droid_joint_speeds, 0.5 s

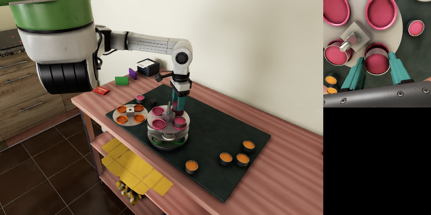R joints -55 82 96 108 -81 -87 -26, 741 0 169, 0 0 -100, 47 88 0, 47. Torso joints 522. Base. Camera 165 -449 684, 58 55 -59, 70 -71 2

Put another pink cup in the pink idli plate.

[0.00, -0.04, 0.05, -0.02, 0.06, 0.03, 0.01, 0.57, 0.000, 0.000, 0.000, 0.000]
